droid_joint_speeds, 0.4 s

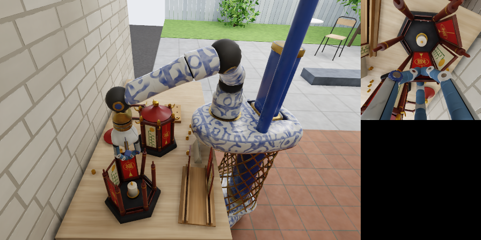R joints -63 51 -55 88 41 64 21, 517 235 202, 1 -6 -100, 93 -36 3, 2, tips 0 -7 146, 6 3 146, -12 6 147. Torso joints 592. Base. Camera 439 778 765, -16 -79 -60, -98 17 4

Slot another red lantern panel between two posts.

[0.00, 0.00, -0.01, 0.11, 0.01, -0.09, -0.01, 1.00, 0.000, 0.000, 0.000, 0.000, 0.000, 0.000, 0.000, 0.000, 0.000, 0.000, 0.000, 0.000, 0.000]
